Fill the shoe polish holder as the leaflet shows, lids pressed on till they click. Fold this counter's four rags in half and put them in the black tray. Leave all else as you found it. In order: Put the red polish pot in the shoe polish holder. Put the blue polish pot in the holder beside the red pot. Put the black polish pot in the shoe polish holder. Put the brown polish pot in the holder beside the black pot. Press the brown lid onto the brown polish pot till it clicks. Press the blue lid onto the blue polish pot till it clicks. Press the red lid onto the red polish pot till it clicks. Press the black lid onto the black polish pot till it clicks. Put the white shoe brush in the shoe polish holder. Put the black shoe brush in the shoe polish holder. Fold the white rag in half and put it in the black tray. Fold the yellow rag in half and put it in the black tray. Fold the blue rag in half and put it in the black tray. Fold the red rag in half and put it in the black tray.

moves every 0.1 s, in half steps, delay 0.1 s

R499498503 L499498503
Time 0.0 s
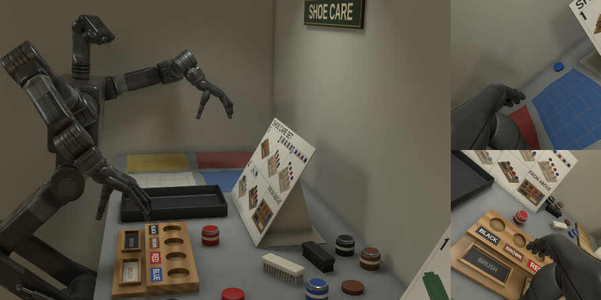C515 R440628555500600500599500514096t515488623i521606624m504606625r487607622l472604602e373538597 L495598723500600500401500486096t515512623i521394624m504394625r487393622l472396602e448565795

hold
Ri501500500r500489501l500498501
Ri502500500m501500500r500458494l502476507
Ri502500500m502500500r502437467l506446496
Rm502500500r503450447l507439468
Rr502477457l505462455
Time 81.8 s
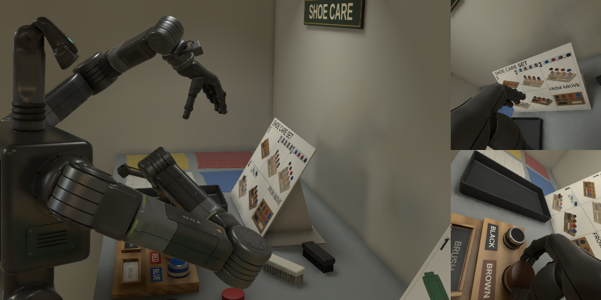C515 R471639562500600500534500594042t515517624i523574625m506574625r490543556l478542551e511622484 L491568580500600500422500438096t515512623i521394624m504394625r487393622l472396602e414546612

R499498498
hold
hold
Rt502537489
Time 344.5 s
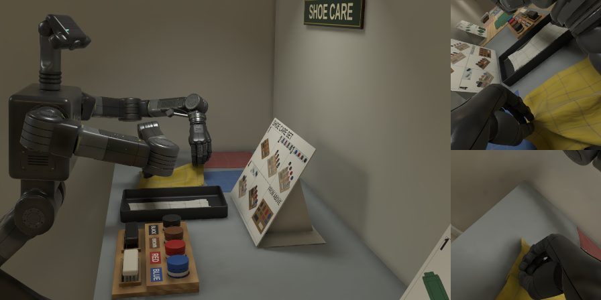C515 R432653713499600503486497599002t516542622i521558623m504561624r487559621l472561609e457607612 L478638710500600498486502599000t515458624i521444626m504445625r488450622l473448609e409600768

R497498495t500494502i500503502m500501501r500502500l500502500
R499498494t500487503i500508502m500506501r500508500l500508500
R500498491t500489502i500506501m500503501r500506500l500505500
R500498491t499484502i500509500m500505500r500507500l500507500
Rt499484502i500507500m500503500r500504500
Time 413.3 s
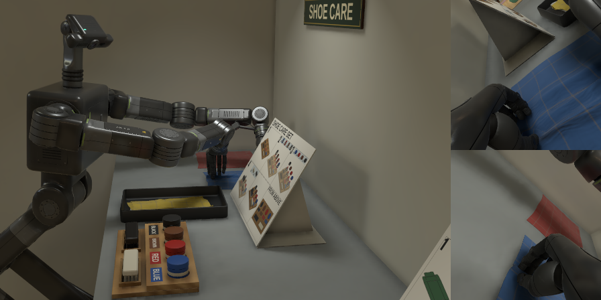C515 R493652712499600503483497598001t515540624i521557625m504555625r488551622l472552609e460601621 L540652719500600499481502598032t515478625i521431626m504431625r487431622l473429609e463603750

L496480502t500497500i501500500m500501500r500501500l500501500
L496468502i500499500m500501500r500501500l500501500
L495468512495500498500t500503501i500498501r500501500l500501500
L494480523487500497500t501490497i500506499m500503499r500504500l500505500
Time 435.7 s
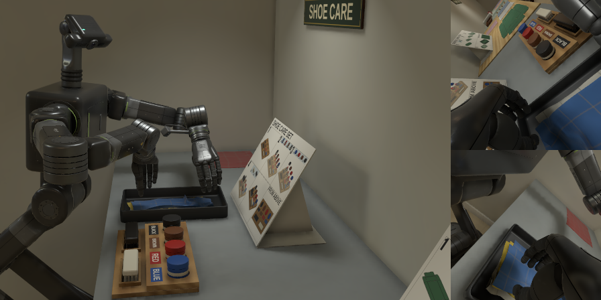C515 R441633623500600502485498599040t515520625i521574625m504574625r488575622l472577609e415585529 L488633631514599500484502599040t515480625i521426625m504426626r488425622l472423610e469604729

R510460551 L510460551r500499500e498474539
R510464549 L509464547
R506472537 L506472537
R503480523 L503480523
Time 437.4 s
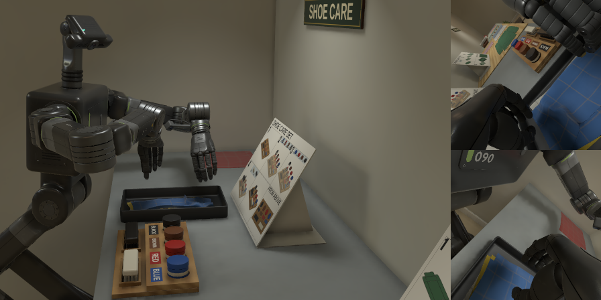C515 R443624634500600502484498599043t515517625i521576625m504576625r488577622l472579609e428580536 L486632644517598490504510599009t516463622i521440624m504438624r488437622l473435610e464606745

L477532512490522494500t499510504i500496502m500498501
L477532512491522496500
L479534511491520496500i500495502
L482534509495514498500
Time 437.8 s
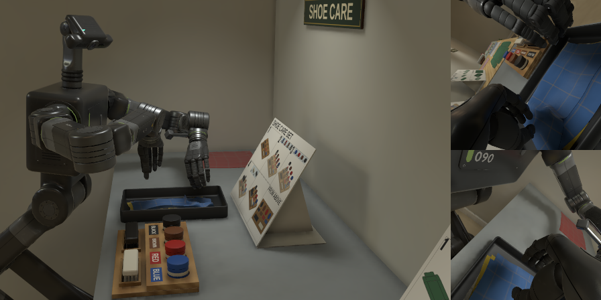C515 R443624634500600502484498599043t515517625i521576625m504576625r488577622l472579609e428580536 L481639646518597481519515597012t516465624i521439625m504438625r488437622l473435610e460611750

L488534506
L490534503
L494534501
L495528503
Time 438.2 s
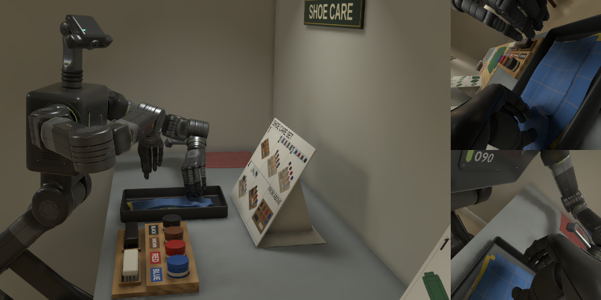C515 R443624634500600502484498599043t515517625i521576625m504576625r488577622l472579609e428580536 L479646647518596479524517596016t515469625i521438625m504438625r488437622l473435610e457616752

L497518504
L501508502
hold
L504500500
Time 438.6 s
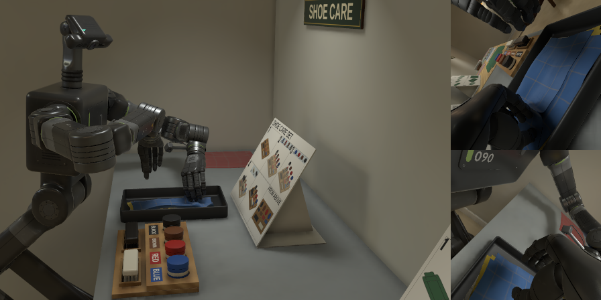C515 R443624634500600502484498599043t515517625i521576625m504576625r488577622l472579609e428580536 L479649647518596479524517596016t515468624i521438625m504438625r488437622l473435610e455618753

L508500498
L512500498
L514500497t499501500
L516500496t499502500
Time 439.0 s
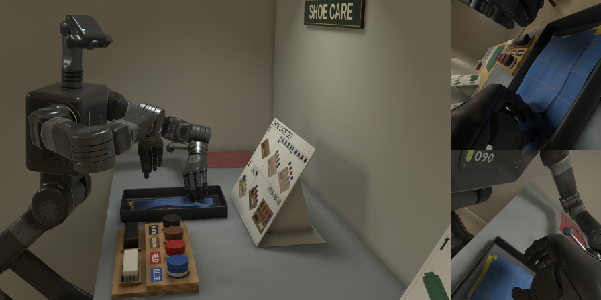C515 R443624634500600502484498599043t515517625i521576625m504576625r488577622l472579609e428580536 L481649647518596479524517596015t515468624i521438625m504438625r488437622l473435610e456618752

L516500496
L517498498
L517500498
L517500498t500502501e506494495
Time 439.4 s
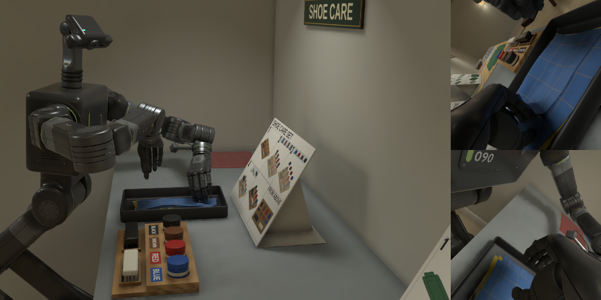C515 R443624634500600502484498599043t515517625i521576625m504576625r488577622l472579609e428580536 L484649646518596479524517596016t515468624i521438625m504438625r488437622l473435610e457617750

L514500497t500502501e506494495
L512500498e504496495
L510500497t500503501
hold
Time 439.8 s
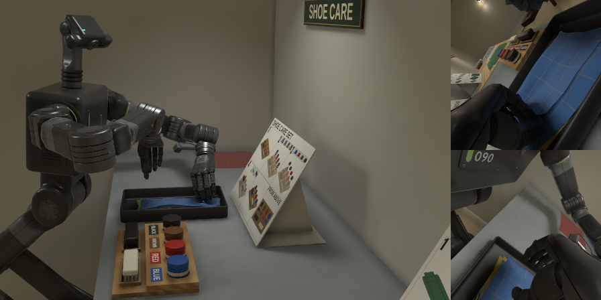C515 R443624634500600502484498599043t515517625i521576625m504576625r488577622l472579609e428580536 L487649646518596479524517596015t515468624i521438625m504438625r488437622l473435610e458616749

hold
hold
R499502503503500501500t500502500i500499500m500499500r500499500l500499500 L499500503
R501508506t500508500i500493500m500493500r500493500l500493500
R501518511505500502500t500513500i500488500m500488500r500488500l500488500
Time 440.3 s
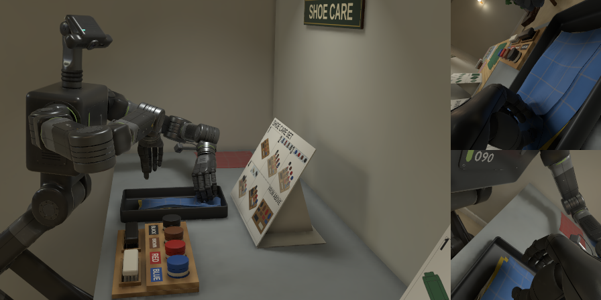C515 R443625635500600503484497599043t515518625i521576625m504576625r488577622l472579609e428581536 L488649645518596479524517596016t515468625i521438625m504438625r488437622l473435610e458616749

R502524512507500501500t500512500i500488500m500488500r500488500l500488500
R503530514509500500500t501504499i500497499m500499499r500494500l500494500e501516502
R504530516509500500500t502515495i500492497m500496498r500496500l500496500 L498498501
R505532518509500500500t500502500i500497500m500497500
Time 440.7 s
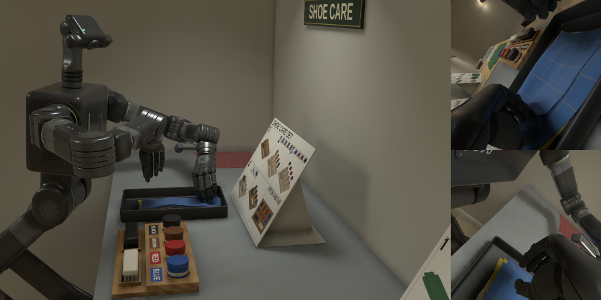C515 R444629637499600507484493599019t515530624i521564625m504565625r488564622l472566609e429584536 L488649645518596479524517596016t515468625i521438625m504438625r488437622l473435610e458616749

R505532518510500502500t501509498i500494500m500496500
R504532516508500503500t502517493i499491497m500495498 Lt500503500
R503532514507500501500t499497501i500501500m500500501
R501532515507500501500t500503500i500498500m500498500
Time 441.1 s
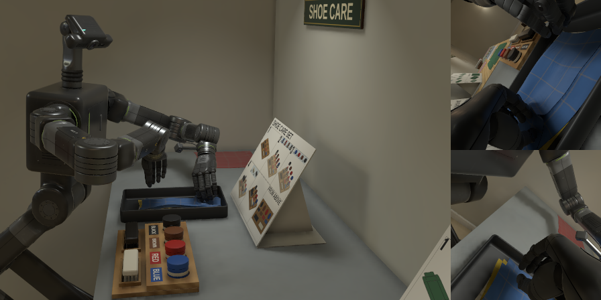C515 R445636640498599513484487598002t517542621i521557624m504561624r488562622l472564609e430588537 L488649645518596479524517596016t515469625i521438625m504438625r488437622l473435610e458616749

R500534513t499488504i501505502m500501501
R500534509504500500500t499492502
R498534505t499492502m500501501 Lt500501500
R497534504
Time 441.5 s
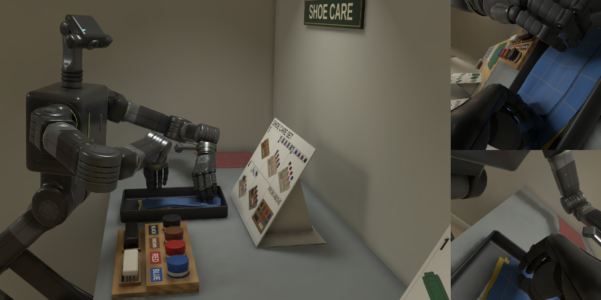C515 R446643643497599517484483597009t515536623i521560625m504561625r488562622l472564609e430593538 L488649645518596479524517596017t515470624i521438625m504438625r488437622l473435610e458616749

R497532504
R499524503
R498516501e501500502 Lr500502500l500502500
Lt501495499i500503499r500506500l500506500
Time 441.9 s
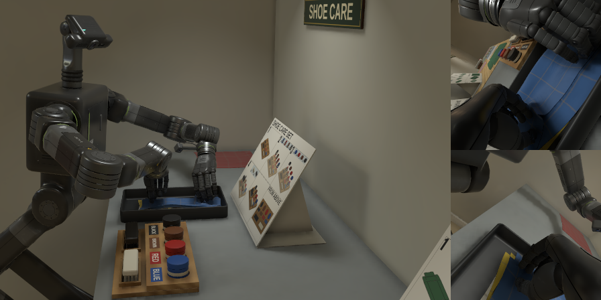C515 R446649643497598518485482597013t515533624i521561625m504561625r488562622l472564609e430597539 L488649645518596479524517596017t515470624i521438625m504438625r488437622l473435610e458616749

R496504500 Lt501491498i500505499m500501500
R494504501 Lt501491498
R492502502t500498501 Lm500502500
R488502502 Lt500499500r500501500l500501500
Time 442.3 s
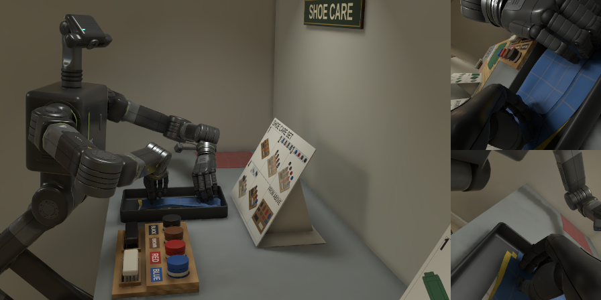C515 R445649643497598517485482597012t514534624i521561625m504561625r488562622l472564609e430596539 L488649645518596479524517596008t516463623i521442624m504438625r488443622l473441610e458616749

R485502501 Lt500502501r500502500l500501500
R482504500t502498501 L498498501t499503501i500499500l500502500
R482504500t503497501
R482504500t504497501 Lt499503501i500499501r500501500
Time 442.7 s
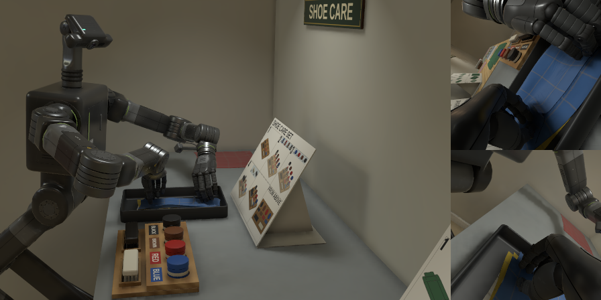C515 R444649643498598518485482597012t513534624i521561625m504561625r488562622l472564609e430596538 L488649645518596479524517596007t516462623i521443624m504440625r488444622l473442610e458616749

R480504501t504496501
R480502501t505496501
R482502500 Ll500501500
R482504500t505496501 Lr500501500
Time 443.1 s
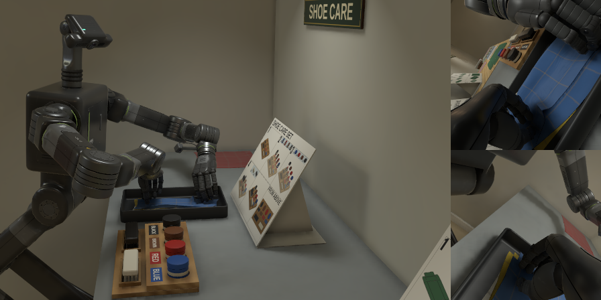C515 R441649643498598518485482597013t513534624i521561625m504561625r488562622l472564609e429596538 L488649645518596479524517596009t515464624i521442625m504440625r488445622l473443610e458616749

R482504500t505496501
R482504500
R484504499t505496501
hold
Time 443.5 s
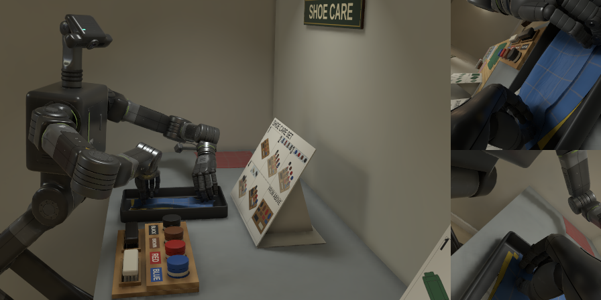C515 R439649643498598518484482597013t514533624i521561625m504561625r488562622l472564609e428596537 L488649645518596479524517596009t515465624i521441625m504440625r488446622l473444610e458616749

Rt505496501
Rt505495501
hold
Rt505495501
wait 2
Rt505495502
L499498498
Rt506495502
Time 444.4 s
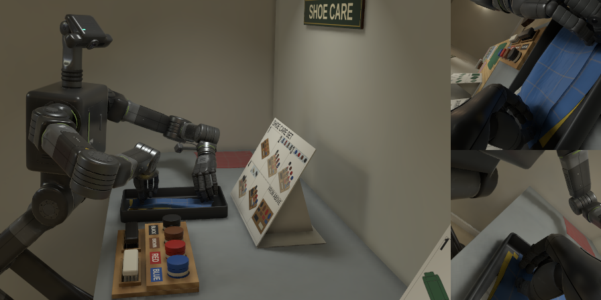C515 R438649643498598518484482597014t515533624i521561625m504561625r488562622l472564609e428596537 L488649645518596479524517596009t515465624i521441625m504440625r488446622l473444610e458616749

hold
Rt505495501 L498500501
hold
R496500500t504489501i500505500m500506500r500505500l500505500 L498496501t500502500i500499500r500498500l500499500
R496494500t504485501i500508500m500508500r500508500l500508500 L498488501t500506500i500495500m500496500r500493500l500493500
R496482500t503484500 L498476501t500509501i500491500m500492501r500489500l500488500
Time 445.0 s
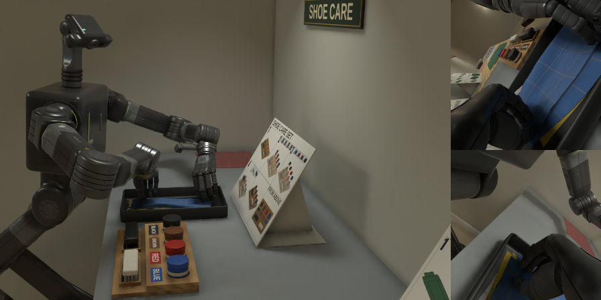C515 R438649643498598517484482597019t517530625i521564625m504564625r488565622l472567609e428596537 L488649645518596479524517596011t515466624i521441625m504440625r488445622l472443610e458616748

R497466499t501488500 L498462501t500509501i500491500m500492501r500492499l499487500
R500454500t499493499i500503500m500503500r500502500l500503500 L499452503t500504500i500496500m500497500r500493500l500493500
R504448503497500499500t497497499i500507500m500508499r500507500l500507500 L502448504502496504500t500506500i500494500m500494500r500490500l500492500
R509448504495500498500t496500500i500507500m500507500r500507500l500507500 L506448508506490508500t500509500i500491500m500491500r500488501l501490500
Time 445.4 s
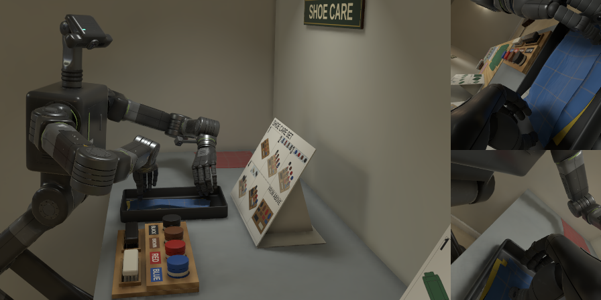C515 R438641643498599517485483597042t518515624i521572625m504572625r488572622l472574609e429592537 L488641646517596479523517596029t515475624i521432625m504431625r488432621l472429610e460612748

R515450508490500498500t497502500m500505500 L511446512511484512500r500490500
R520452508488500499500e531460520 L513448516513480516500
R522452509488500499500 L514448518514478518500
R522452509487500497500 L514450518514478518500
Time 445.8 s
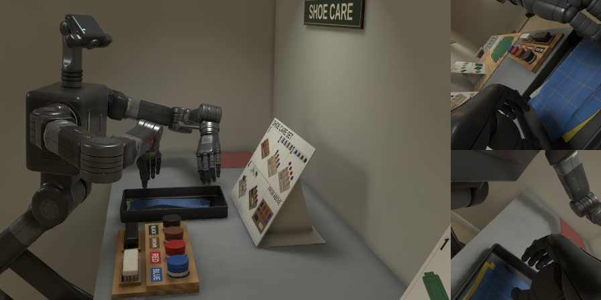C515 R441633644498599511484489598045t515516624i521576625m504577625r487577622l472579609e432588539 L490632648511599487512512599045t515483625i521423625m504423626r488423621l473421610e462607747

R521454510487500497500 L515452515515478515500
R518460509490500498500 L511460512512482514500
R514470506493500499500 L507470510509486509500
R506484503 L504482507505492506500
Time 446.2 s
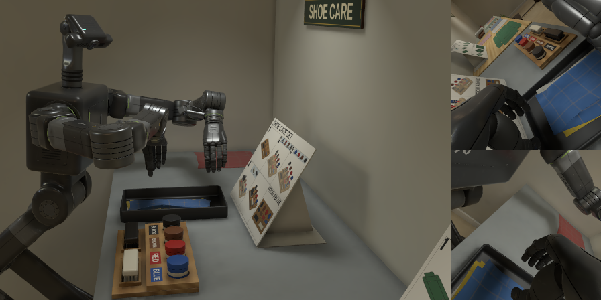C515 R445625645499600504484496599045t515517624i521577625m504577625r487577622l472579609e438580544 L493624651502600497497503600045t515483625i521423625m504423626r488422621l473421610e465599745

R501492502 L502490504
hold
hold
hold
hold
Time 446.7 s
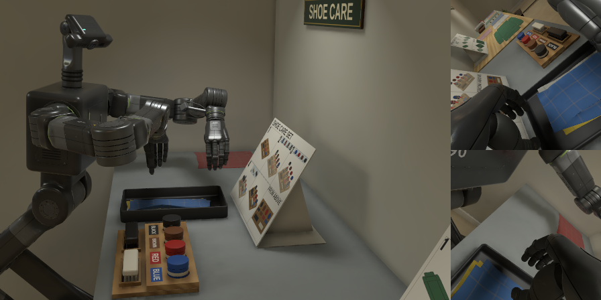C515 R446624645499600503484497599045t515517624i521577625m504577625r487577622l472579609e439579545 L493623652500600498495502600045t515483625i521423625m504423626r488422621l473421610e466598745

hold
R498500501
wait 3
B502501505
B508505519
B515510538
B521515552
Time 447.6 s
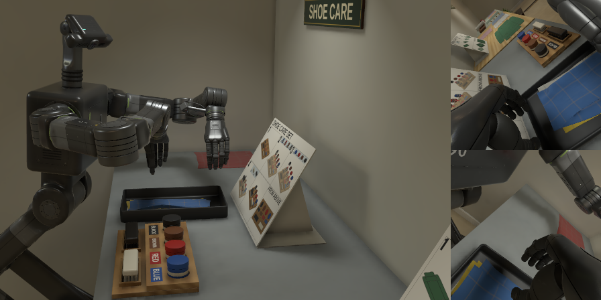C515 R447624647500600503482497598045t515517624i521577625m504577625r487577622l472579609e442579546 L494622654500600499493501600045t515483625i521423625m504423626r488422621l473421610e466598747

R505500506 B523516556
B521515551
B515511538
B507505518
